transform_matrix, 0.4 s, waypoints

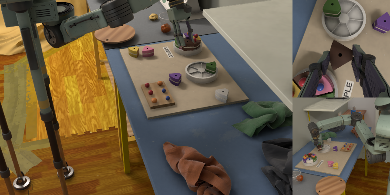R 738 -120 119, 14 -45 -88, -96 -29 0, 42. Base. Camera 229 -1541 911, 18 79 -59, 97 -24 -3
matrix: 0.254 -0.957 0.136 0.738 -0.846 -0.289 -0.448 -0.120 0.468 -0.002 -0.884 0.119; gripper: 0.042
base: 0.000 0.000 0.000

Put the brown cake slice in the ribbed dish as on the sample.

matrix: 0.594 -0.741 0.314 0.742 -0.654 -0.672 -0.347 -0.145 0.468 0.000 -0.884 0.119; gripper: 0.034
